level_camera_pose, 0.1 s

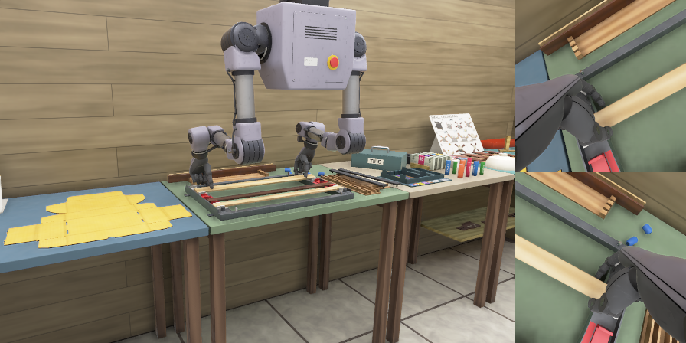R 214 418 1755, 3 90 -43, -43 40 81, 24, tips 15 20 124, 23 74 126, 5 43 73, -11 40 65, -27 37 59. L -198 417 1543, 33 90 -27, 42 -40 -82, 24, tips 15 -20 124, 23 -74 125, 5 -43 73, -11 -41 64, -27 -38 58. Base. Camera 462, 0 22 98, 100 0 0
R553605689503590457457540581024t500500500i500500500m500500500r500500500l500500500 L451604636533590473542460418024t500500500i500500500m500500500r500500500l500500500 B500500500

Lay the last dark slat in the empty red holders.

R553603689500592461457535583025t500499500i500501500m500500501r500500501 L450603636531592477542465416026t500502500i500499500r500500501l500500501
